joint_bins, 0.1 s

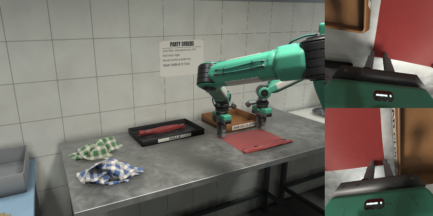R joints 79 28 -112 78 86 -62 -33, 637 -177 19, -1 0 -100, 100 -8 -1, 26. L joints 77 17 -109 67 87 -64 -41, 666 93 20, 0 0 -100, -100 8 0, 26. Torso joints 781. Base. Camera -411 1031 567, 85 -46 -27, -48 -88 -3

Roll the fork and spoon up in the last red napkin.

128 128 128 128 128 128 128 60 128 128 128 128 128 128 128 60 128 128 128 128
